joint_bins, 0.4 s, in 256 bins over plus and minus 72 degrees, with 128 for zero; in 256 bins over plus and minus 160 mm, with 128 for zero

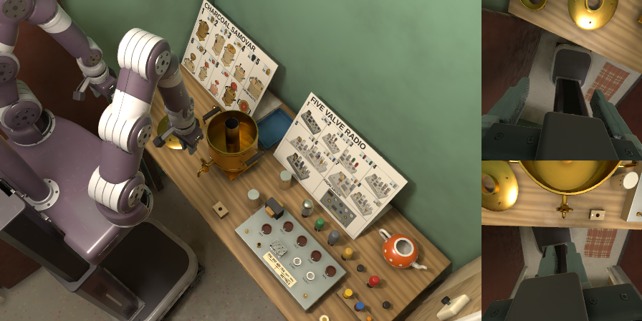R joints -10 35 -3 141 -1 7 12, 329 -141 280, 0 0 -100, 0 -100 0, 18. L joints -12 8 18 139 0 15 12, 285 141 334, 0 0 -100, 0 -100 0, 94. Torso joints 880. Base. Camera -96 -703 1483, 36 30 -88, 62 -78 -2

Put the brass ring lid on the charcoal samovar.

130 128 128 128 130 128 124 48 126 128 128 127 127 129 131 255 128 144 91 124
